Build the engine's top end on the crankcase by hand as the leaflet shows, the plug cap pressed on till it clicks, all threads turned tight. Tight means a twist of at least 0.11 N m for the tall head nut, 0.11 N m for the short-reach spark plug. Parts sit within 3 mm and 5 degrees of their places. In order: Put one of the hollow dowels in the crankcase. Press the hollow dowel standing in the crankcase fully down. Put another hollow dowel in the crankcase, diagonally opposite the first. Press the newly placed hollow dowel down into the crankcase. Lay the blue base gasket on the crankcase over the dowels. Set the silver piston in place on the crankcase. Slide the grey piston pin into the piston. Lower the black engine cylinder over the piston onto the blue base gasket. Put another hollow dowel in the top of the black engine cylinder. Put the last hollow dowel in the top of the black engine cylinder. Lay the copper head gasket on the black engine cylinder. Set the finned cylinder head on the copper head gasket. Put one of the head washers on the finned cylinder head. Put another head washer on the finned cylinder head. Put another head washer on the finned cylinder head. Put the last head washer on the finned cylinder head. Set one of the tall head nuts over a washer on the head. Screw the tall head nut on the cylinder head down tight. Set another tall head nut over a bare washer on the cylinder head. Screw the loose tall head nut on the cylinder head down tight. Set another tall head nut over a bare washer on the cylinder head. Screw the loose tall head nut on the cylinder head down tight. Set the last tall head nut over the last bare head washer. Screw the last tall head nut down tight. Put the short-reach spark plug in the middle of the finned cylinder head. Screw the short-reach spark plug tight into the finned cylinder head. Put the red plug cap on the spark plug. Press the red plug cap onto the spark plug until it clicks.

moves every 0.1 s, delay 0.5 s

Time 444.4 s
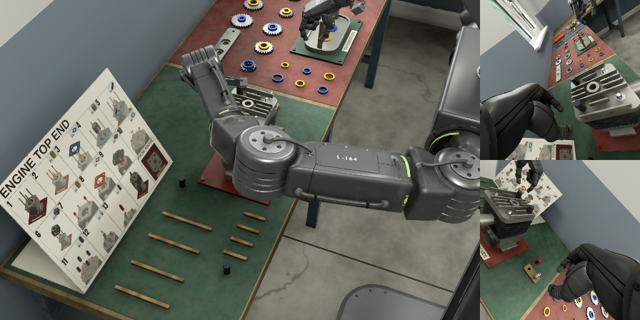C547 R549718557500600500401500513014t513520604i513558605m505537562r492534555l482533550e644674578 L488723502500600501504501400017t513481605i513441606m505463562r492466555l482467550e514673409

L484552492500476501500e500513515
L484552492500476501500e501513517
L484552492500477501500e502517521
L485551492500478501500e503521521
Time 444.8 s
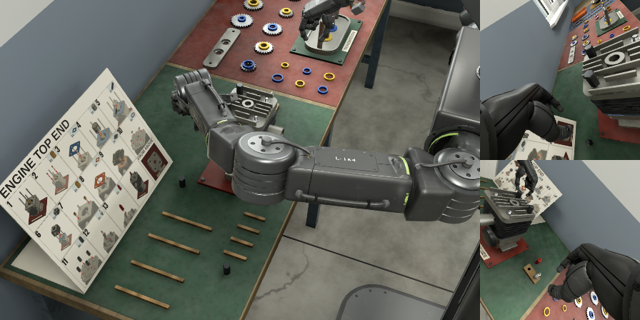C547 R549718557500600500401500513014t513520604i513558605m505537562r492534555l482533550e644674578 L478735498500600500530500405017t513481605i513441606m505463562r492466555l482467550e514675409

L486549493500480501500e504525522
L490542495500485501500
L494532497
L498520498
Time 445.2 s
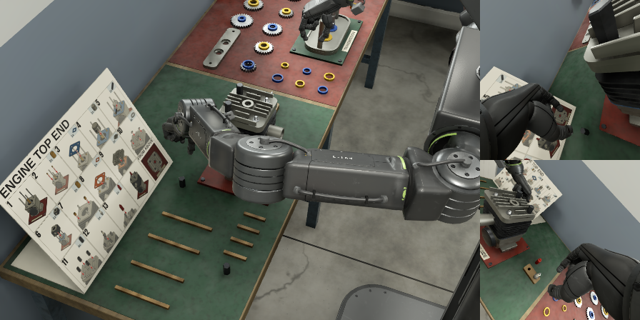C547 R549718557500600500401500513014t513520604i513558605m505537562r492534555l482533550e644674578 L472752495500600500554500416017t513481605i513441606m505463562r492466555l482467550e514679412

hold
L501503498500499500500
hold
hold
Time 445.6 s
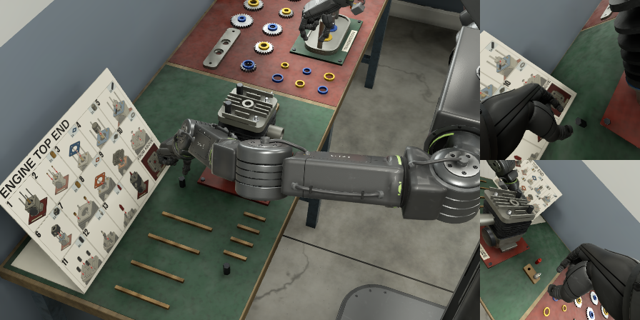C547 R549718557500600500401500513014t513520604i513558605m505537562r492534555l482533550e644674578 L468767494500600500571500429017t513481605i513441606m505463562r492466555l482467550e515686418

hold
hold
hold
hold
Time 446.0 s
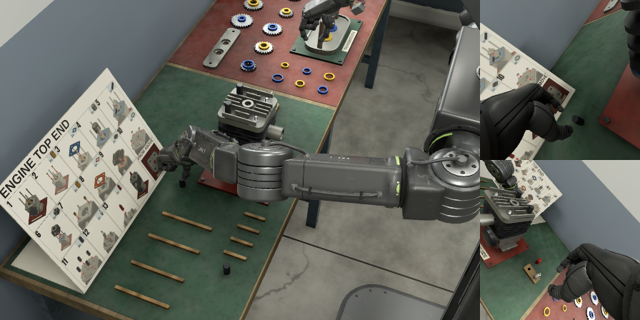C547 R549718557500600500401500513014t513520604i513558605m505537562r492534555l482533550e644674578 L467771493500600500572500431017t513481605i513441606m505463562r492466555l482467550e516690420

hold
hold
hold
L504508501
L506516504501499500500
L506522504e505522507
L504521502e505523506
L503515500500499500500
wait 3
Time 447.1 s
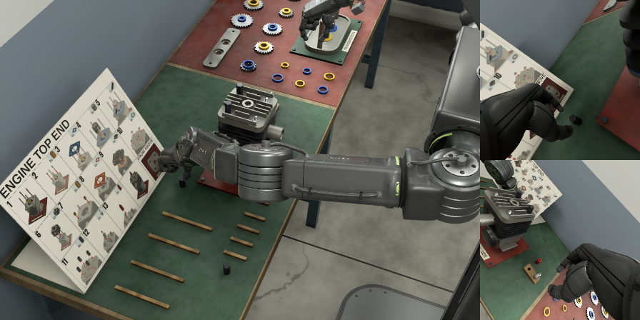C547 R549718557500600500401500513014t513520604i513558605m505537562r492534555l482533550e644674578 L468773494500600500572500431017t513481605i513441606m505463562r492466555l482467550e516691421

hold
Lt500494500i500506500
hold
Lt500494500i500506500
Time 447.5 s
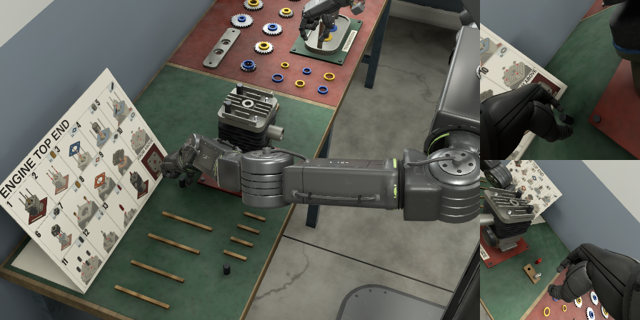C547 R549718557500600500401500513014t513520604i513558605m505537562r492534555l482533550e644674578 L469779495500600500573500432017t513481605i513441606m505463562r492466555l482467550e517697422

Lt500495500i500506500
Lt500495500i500506500
Lt500495500i501507500
Lt500498499i501504499
Lt500494498i501508497m500500499r500500499
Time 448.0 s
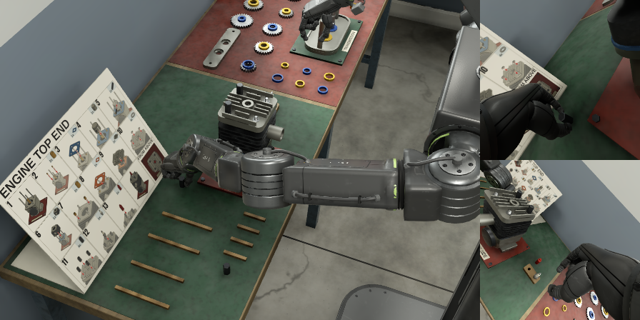C547 R549718557500600499401500513014t513520604i513558605m505537562r492534555l482533550e644674578 L469779495500600500573500432011t513477605i513445606m505463562r492466555l482467550e518697422

Lt501489496i502512495m500500497r500500497l500500498
Lt501488496
Lt501487496m500500497l501500498
Lt501488496m500500497r500500498l501499498
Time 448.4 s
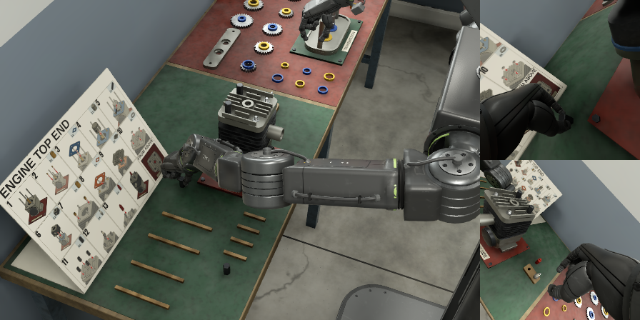C547 R549718557500600500401500513014t513520604i513558605m505537562r492534555l482533550e644674578 L469779495500600500573500432004t513473605i513449607m505463562r492466555l482467550e518697422

Lt501489497r500500498
hold
Lt502489497i501512496m500500498r500500498l500500498
hold
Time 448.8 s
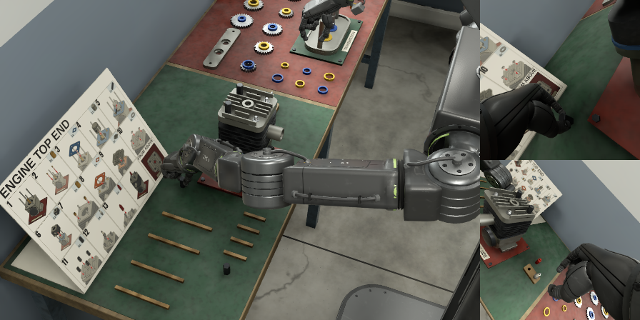C547 R549718557500600500401500513014t513520604i513558605m505537562r492534555l482533550e644674578 L469779495500600500573500432003t513473604i514451606m505463559r492466553l482467548e518697422

hold
Li502511496m500500498r500499498l500499498
hold
hold
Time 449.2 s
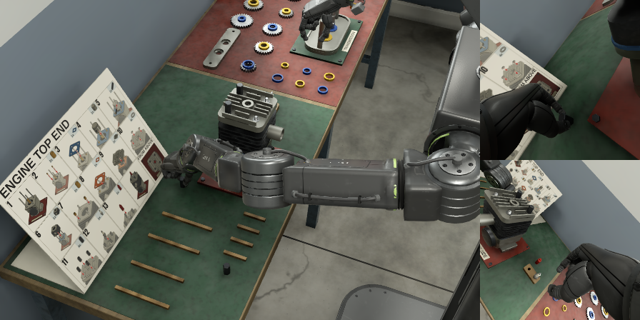C547 R549718557500600500401500513014t513520604i513558605m505537562r492534555l482533550e644674578 L469779495500600500573500432003t512473604i514451606m505463557r492466551l483466546e518697422

Lm500500498r500499499
hold
hold
L502489498
L503479495500499500500
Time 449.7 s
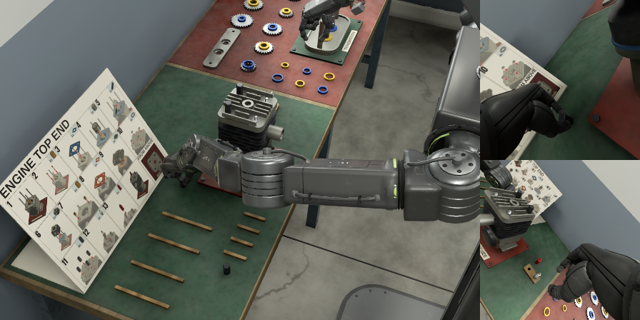C547 R549718557500600500401500513014t513520604i513558605m505537562r492534555l482533550e644674578 L469779495500600500573500432003t513473605i513451606m505463554r492466548l482466543e518697422

L507469486500495501500r499499499l500499500
L513464475500491500500
L518459464500487500500
L521455457501485500500
Re498498500 L523452453501483500500e498466448
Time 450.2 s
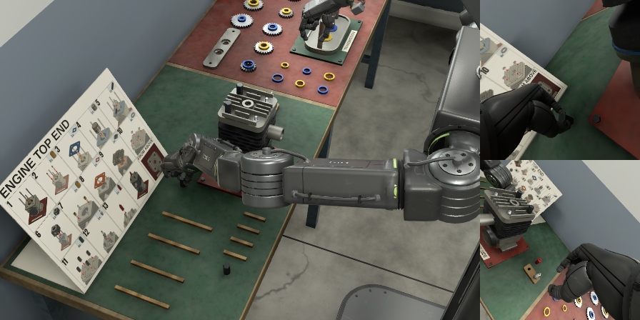C547 R549718557500600499401500513014t513520604i513558605m505537562r492534555l482533550e644674578 L469778495500600500573500432003t513473605i513451606m505463552r492465547l482465543e517697422

L524451453500483500500e502466452
L527449458500482499500e505467458
L531448467500480499500e506471469
L537450488499480499500e504472490
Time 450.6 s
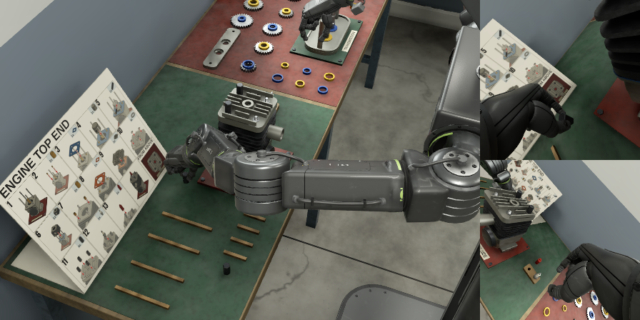C547 R549718557500600499401500513014t513520604i513558605m505537562r492534555l482533550e644674578 L473766487499600500580500440003t513473605i513451606m505463552r491464547l482464543e515688412

L542453509499480499500e502471516
L544457527499481499500e502463540
L545460536499482499500e507453556
L545462541499482500500e515445566
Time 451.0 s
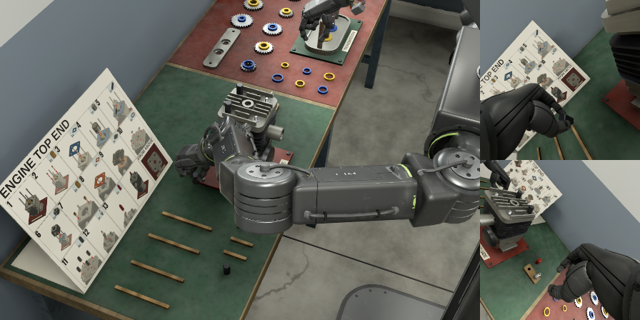C547 R549718557500600499401500513014t513520604i513558605m505537562r492534555l482533550e644673578 L480750473499600501590501457003t513473605i513451606m505463552r491464547l482464543e515677395

L545463541499482500500e525441570
L543464540499483500500e534443569
L540468536500484500500e539449562
L530482527500488500500e532468548
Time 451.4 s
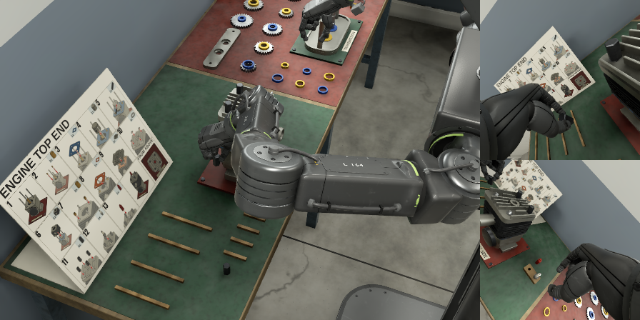C547 R549718557500600500401500513014t513520604i513558605m505537562r492534555l482533550e644674578 L493735476500600501597501478003t513473605i513451606m505463552r491464547l482464543e516667396

L520496517500492500500
L510504507
L504504502
hold
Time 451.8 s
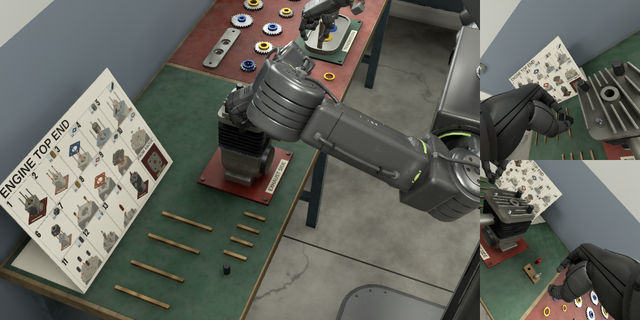C547 R549718557500600500401500513014t513520604i513558605m505537562r492534555l482533550e644674578 L507723490499600500600501497003t513473605i513451606m505463552r491464547l482464543e522649418

hold
hold
hold
hold
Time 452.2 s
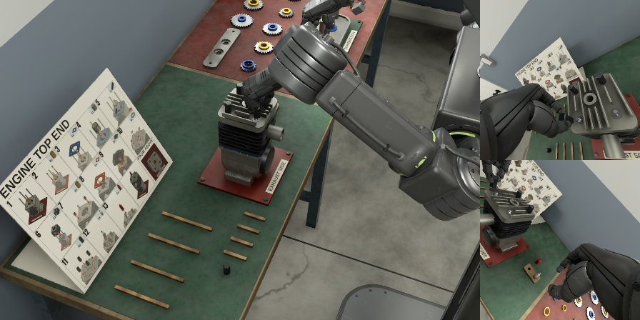C547 R549718557500600500401500513014t513520604i513558605m505537562r492534555l482533550e644673578 L513721496499600500600501506003t513473605i513451606m505463552r491464547l482464543e530641430

hold
hold
hold
hold
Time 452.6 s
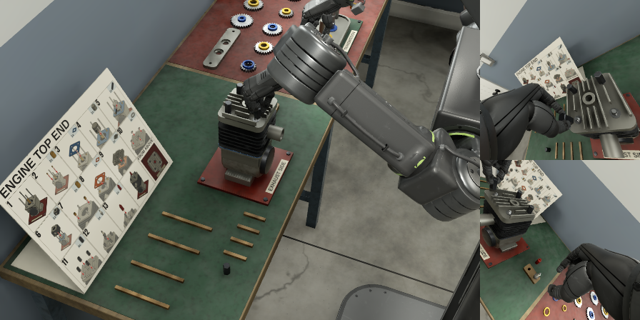C547 R549718557500600500401500513014t513520604i513558605m505537562r492534555l482533550e644674578 L514722496499600500600501506003t513473605i513451606m505463552r491464547l482464543e530641431

L500500500
L500501502
L499502504
L499502504499500501500
L499503503
L500503502
L500504500
L500504499
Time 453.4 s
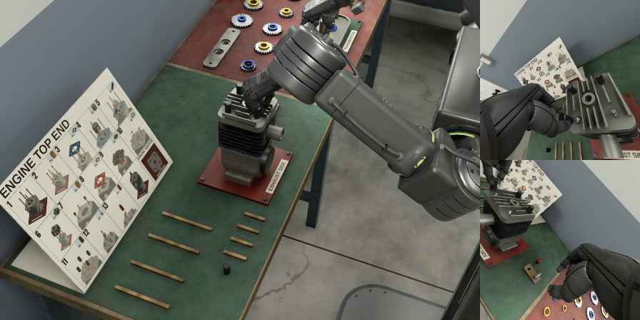C547 R549718557500600500401500513014t513520604i513558605m505537562r492534555l482533550e644674578 L514722496500600500600500506003t513473605i513451606m505463552r491464547l482464543e530642431

L501504499
L501504499
hold
hold
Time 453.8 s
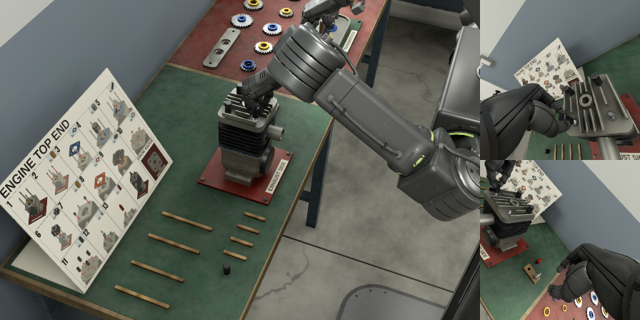C547 R549718557500600500401500513014t513520604i513558605m505537562r492534555l482533550e644674578 L513723498499600499600501506003t513473605i513451606m505463552r491464547l482464543e530643433

L500499498
hold
hold
hold
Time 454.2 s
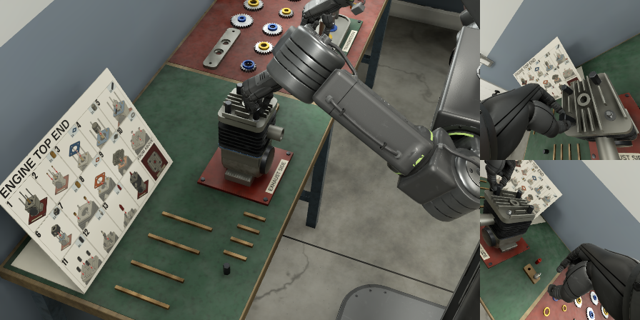C547 R549718557500600500401500513014t513520604i513558605m505537562r492534555l482533550e644674578 L513725498499600499600501506003t513473605i514451606m505463552r491464547l482464543e530644434

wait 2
Lt501491497i502509497m500500501
Lt500501500i500499500r500500501l500500501
Lt500505500i500495500m500500502r500501502l500501502
Lm500500502r500501502
Li499497500m500500502r500500502
Lt501501500m500500502l501500501
Lr500500501l501500501
Lt501496499i500504499r500500501
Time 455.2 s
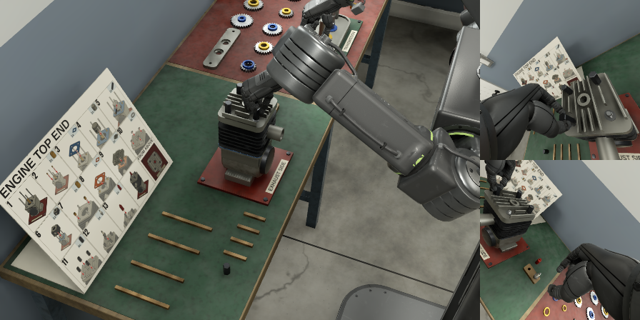C547 R549718557500600500401500513014t513520604i513558605m505537562r492534555l482533550e644673578 L513725498499600499600501506004t514474605i514451606m505463553r491464547l482464543e530644434

Lt501490498i501509498m500500501l500500501
Lt500485497i502514497r500500501
Lt497487498i502513497m500500501
Lt497488497
Lt498487497i502513496m500500501
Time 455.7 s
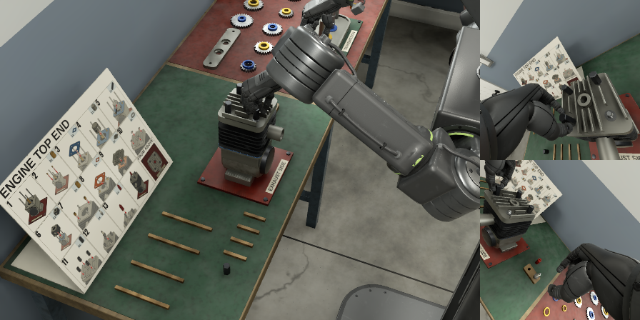C547 R549718557500600500401500513014t513520604i513558605m505537562r492534555l482533550e644674578 L513725498499600499600501506011t514478605i513447606m505463556r491465550l482465545e530644434

Li503513495l501500501
Lt499486496
Lt499485496
Li501513495
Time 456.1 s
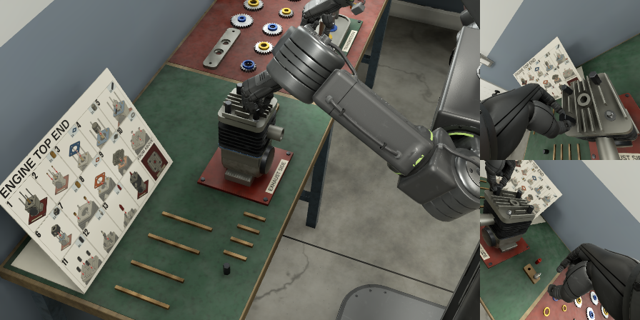C547 R549718557500600500401500513014t513520604i513558605m505537562r492534555l482533550e644674578 L513725498499600499600501506004t514473605i514452606m505463557r491465551l482465546e530644434

Lt500484497
hold
Lt496497500i503503500
Lt495499499i505501500
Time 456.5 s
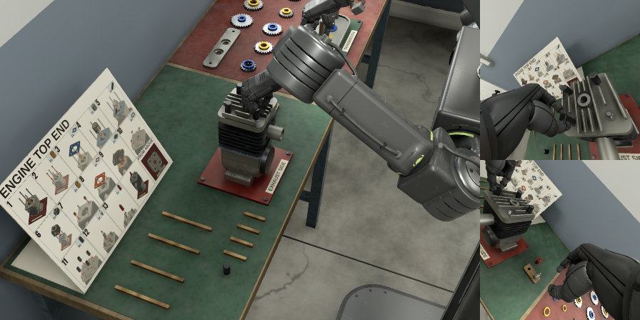C547 R549718557500600500401500513014t513520604i513558605m505537562r492534555l482533550e644673578 L513724498499600499600501506003t511473605i516452606m505463558r491465551l482465547e530644434

Lt495501499i506499499r500501501
Lt498502499i503498499
Lt503505500i497495500
Lt508506500i492494500
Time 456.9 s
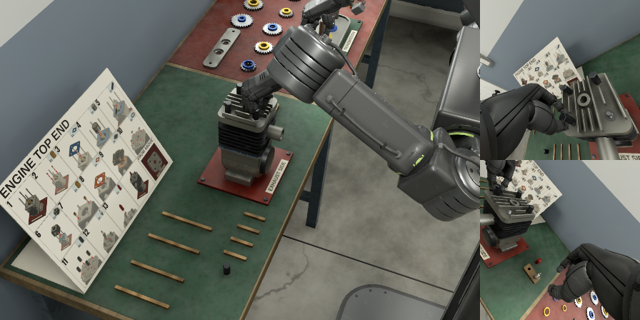C547 R549718557500600499401500513014t513520604i513558605m505537562r492534555l482533550e644673578 L513724498499600499600501506001t508472605i519453606m505463558r491465551l482465547e530644434

Lt510505500i489496500
Lt508501500i492500500
Lt505494499i497506499
Lt502487497i501513497
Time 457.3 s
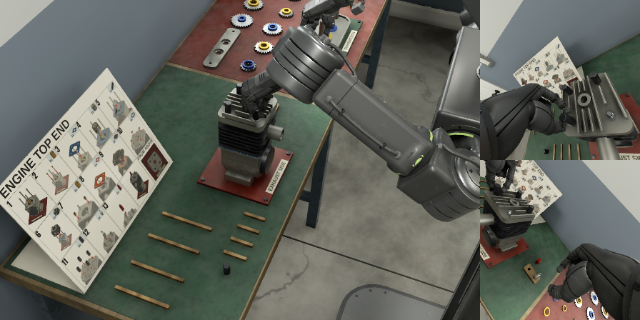C547 R549718557500600500401500513014t513520604i513558605m505537562r492534555l482533550e644674578 L513725498499600499600501506002t502472605i524453605m505463558r491466552l482465547e530644434

Lt501485496i502514496
Lt498486497i502513496
hold
Li503513495
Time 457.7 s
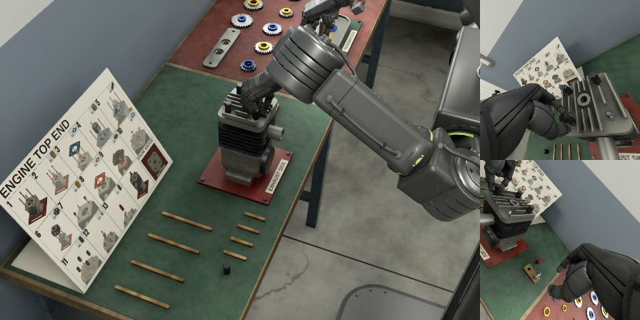C547 R549718557500600499401500513014t513520604i513558605m505537562r492534555l482533550e644674578 L513725498499600499600501506010t512477605i514447606m505463558r491466552l482465547e530644434

Lt499486496
Lt500485496
L501500498t501485496i502513495
Lt501484497
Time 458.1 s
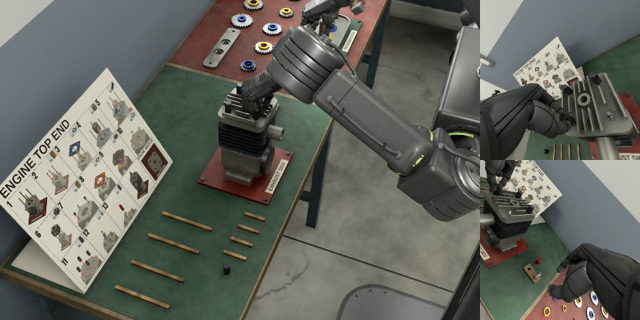C547 R549718557500600500401500513014t513520604i513558605m505537562r492534555l482533550e644674578 L513725498499600499600501506004t513474605i513452605m505463558r491466552l482465547e530644434

Li501513496
Li499513496
Lt497499500i503501500
Lt496502500i504498500
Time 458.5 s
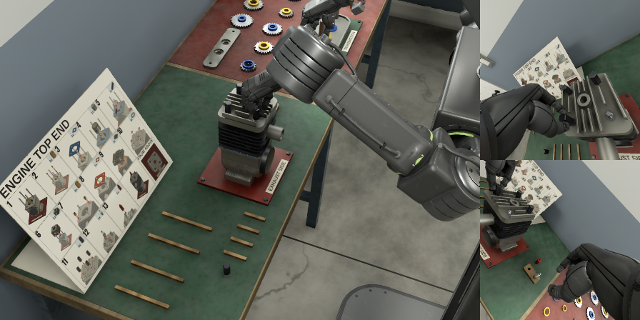C547 R549718557500600499401500513014t513520604i513558605m505537562r492534555l482533550e644674578 L513725498499600499600501506003t510473605i516452605m505463558r491466552l482465547e530644434

Lt497503500i503497500
Lt501505500i499496500
Lt506506500i493494500
Lt510505500i490495500
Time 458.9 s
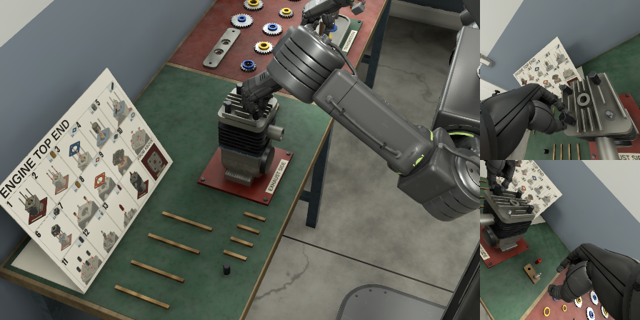C547 R549718557500600499401500513014t513520604i513558605m505537562r492534555l482533550e644673578 L513725498499600499600501506000t506470605i521454606m505463558r491466552l482465547e530644434

Lt510502500i491498500
Lt506497499i495504499
Lt503490498i500510498
Lt501486496i502514496
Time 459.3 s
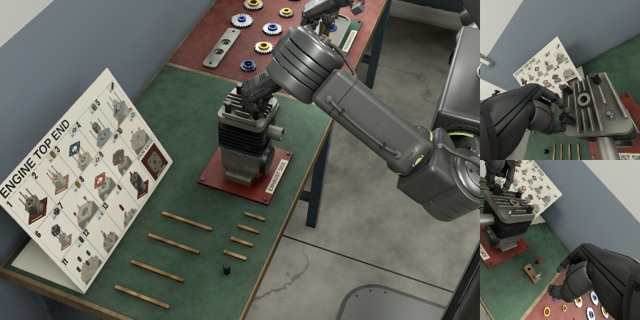C547 R549718557500600500401500513014t513520604i513558605m505537562r492534555l482533550e644674578 L513725498499600499600501506003t503473605i524452606m505463558r491466552l482465547e530644434

Lt498487497i502513496
Li502513496
Lt498487497
Lt499486496i503513495
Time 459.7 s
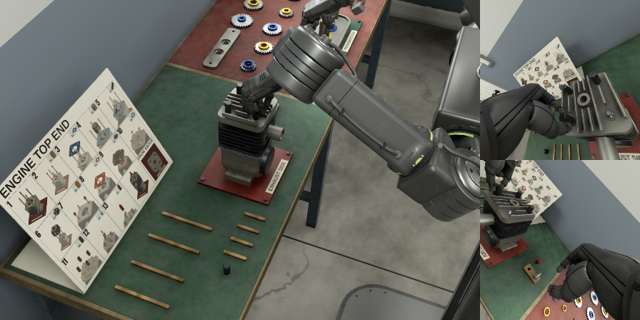C547 R549718557500600499401500513014t513520604i513558605m505537562r492534555l482533550e644674578 L513725498499600499600501506008t514476605i513448606m505463558r491466552l482465547e530644434

Lt499486496
Lt500485496
Li501513495
Lt502485497i501513496
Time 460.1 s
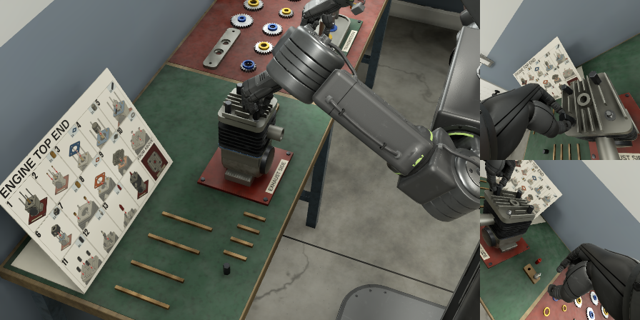C547 R549718557500600499401500513014t513520604i513558605m505537562r492534555l482533550e644674578 L513725498499600499600501506004t513474605i513452606m505463558r491466552l482465547e530644434

Lt502485497
Lt497498500i503502500
Lt495500499i504500499
Lt495501499i504499499
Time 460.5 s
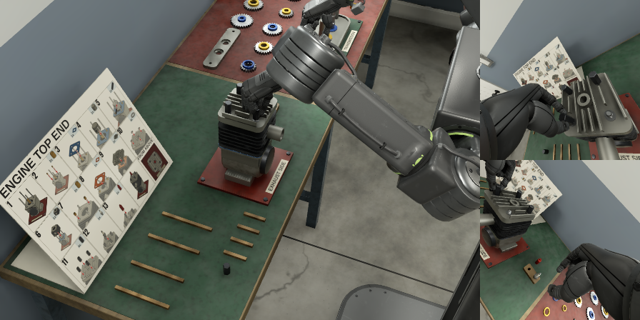C547 R549718557500600499401500513014t513520604i513558605m505537562r492534555l482533550e644674578 L513725498499600499600501506003t510473605i516452606m505463558r491466552l482465547e530644434

Lt498503500i501497500
Lt504505500i496495500
Lt509506500i491494500
Lt511504500i490496500
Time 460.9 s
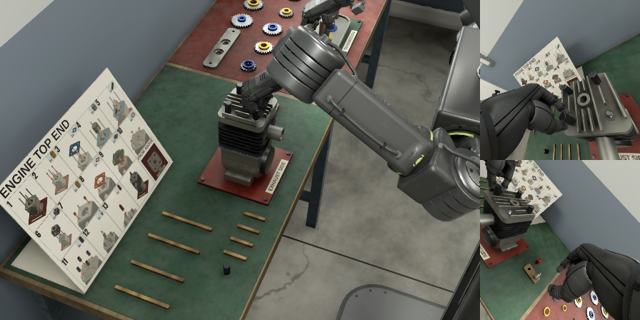C547 R549718557500600500401500513014t513520604i513558605m505537562r492534555l482533550e644674578 L513725498499600499600501506000t507471605i521454606m505463558r491466552l482465547e530644434

Lt508500500i494501500
Lt504493499i498508499
Lt501487497i501514497
Lt501485497i502514496
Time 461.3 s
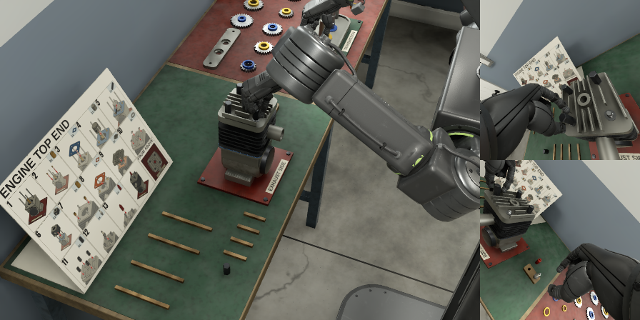C547 R549718557500600500401500513014t513520604i513558605m505537562r492534555l482533550e644674578 L513725498499600499600501506004t503473605i523451606m505463558r491466552l482465547e530644434

Lt498487497
Li502513495
Lt498486496i502513495
Li503513495
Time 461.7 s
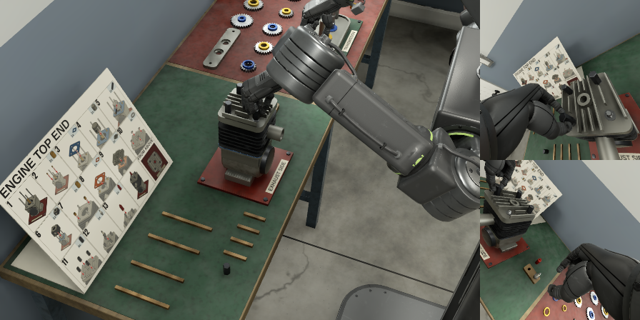C547 R549718557500600499401500513014t513520604i513558605m505537562r492534555l482533550e644674578 L513725498499600499600501506007t514475605i514450606m505463558r491466552l482465547e530644434

Lt499485496i503513495
hold
Lt502485497i501514496
hold
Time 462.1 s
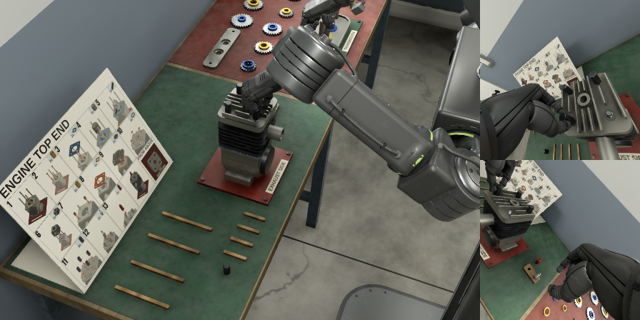C547 R549718557500600499401500513014t513520604i513558605m505537562r492534555l482533550e644674578 L513725498499600499600501506004t512474605i514451606m505463558r491466552l482465547e530644434

hold
Lt497500500i502500500
Lt495502500i503497500
Lt496503500
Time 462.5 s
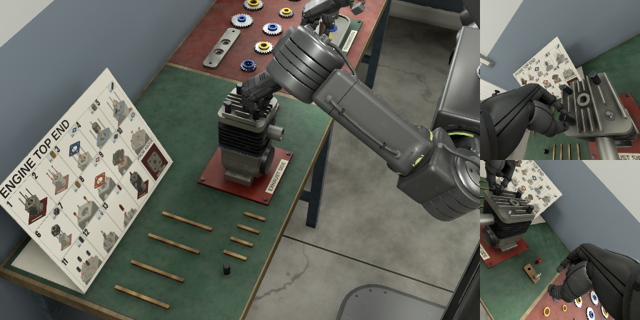C547 R549718557500600499401500513014t513520604i513558605m505537562r492534555l482533550e644674578 L513725498499600499600501506002t509472605i517452606m505463558r491466552l482465547e530644434

Lt501505500i498495500
Lt508506500i493494500
Lt511505500i489495500
Lt509501499i491499499
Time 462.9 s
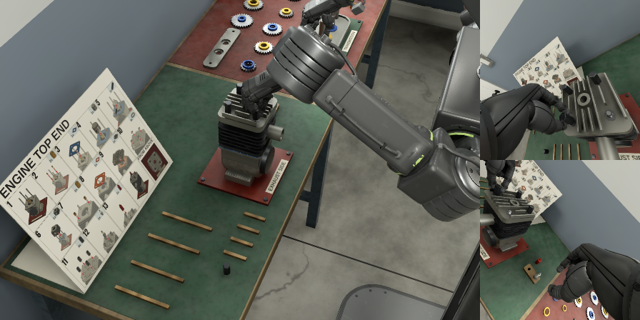C547 R549718557500600500401500513014t513520604i513558605m505537562r492534555l482533550e644673578 L513725498499600499600501506000t505470605i522455606m505463558r491466552l482465547e530644434

Lt505495499i496505499
Lt502489498i500511497
Lt501486497i502514496
Lt498487497i502513496
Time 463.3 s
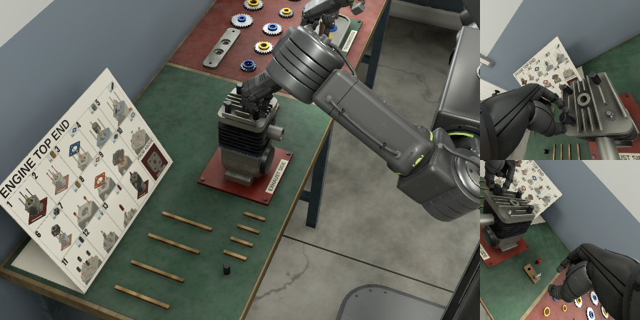C547 R549718557500600500401500513014t513520604i513558605m505537562r492534555l482533550e644674578 L513725498499600499600501506006t505475605i521450606m505463558r491466552l482465547e530644434

hold
L500500499t498487496i503513495
Lt499486496
Li503513495
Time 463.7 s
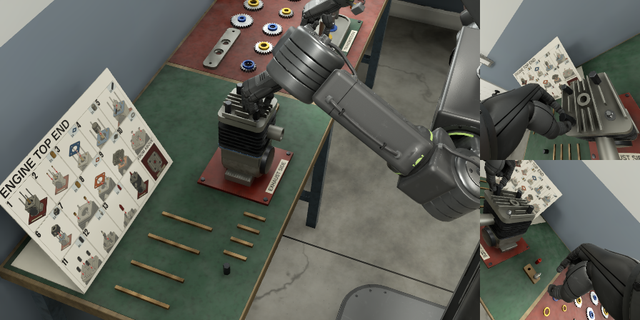C547 R549718557500600499401500513014t513520604i513558605m505537562r492534555l482533550e644674578 L513725498499600499600501506005t514474604i513451605m505463558r491466552l482465547e530644434

Lt501485497
Lt501485497i501513496
Lt502485497
Li500513496
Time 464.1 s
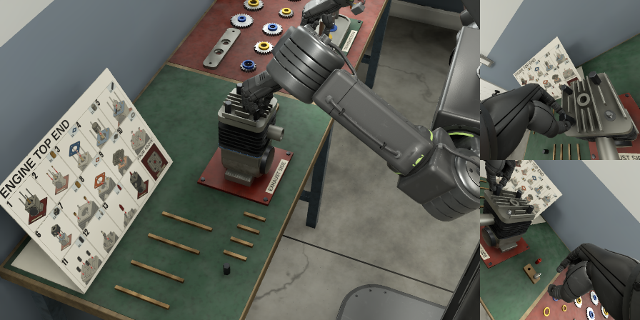C547 R549718557500600499401500513014t513520604i513558605m505537562r492534555l482533550e644674578 L513725498499600499600501506004t512474605i514452606m505463558r491466552l482465547e530644434

Lt497498500i503502500
Lt495501500i505499500
Li504498499
Lt500503499i501496499
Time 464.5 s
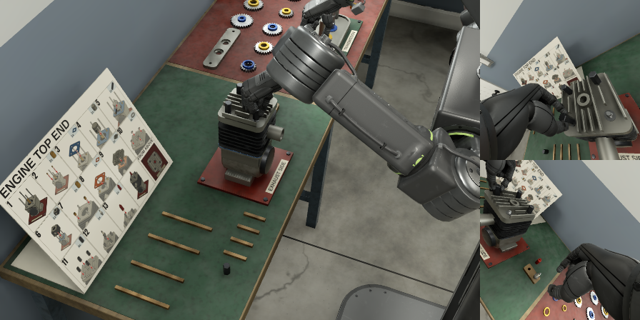C547 R549718557500600500401500513014t513520604i513558605m505537562r492534555l482533550e644674578 L513725498499600499600501506002t508472605i518453606m505463558r491466552l482465547e530644434

Lt506505500i495494500
Lt510506500i490494500
Lt510505500i490496500
Lt506499499i494502499
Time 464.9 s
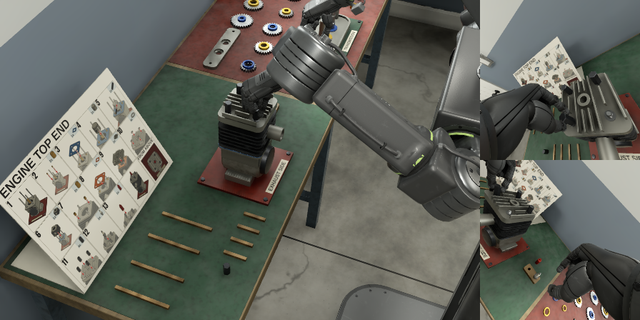C547 R549718557500600500401500513014t513520604i513558605m505537562r492534555l482533550e644673578 L513725498499600499600501506000t504471605i522454606m505463558r491466552l482465547e530644434

Lt503491498i499509498
Lt501486497i501514497
Lt498486497i502514497
hold
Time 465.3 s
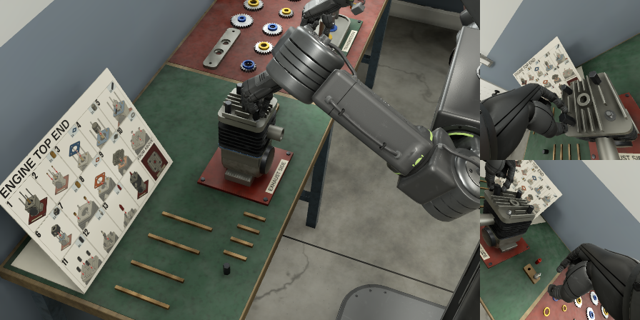C547 R549718557500600500401500513014t513520604i513558605m505537562r492534555l482533550e644674578 L513725498499600499600501506007t508476605i519448606m505463558r491466552l482465547e530644434

hold
Lt499486496i503513495
hold
Lt500485496i503513495
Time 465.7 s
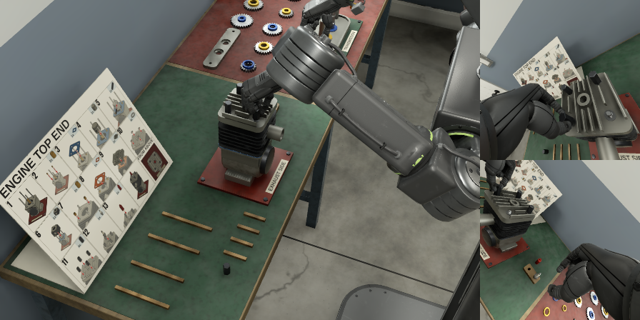C547 R549718557500600500401500513014t513520604i513558605m505537562r492534555l482533550e644674578 L513725498499600499600501506005t514474604i513451605m505463558r491466552l482465547e530644434

Lt501484496
Lt502484497
Li500513495
Lt497497500i503502500
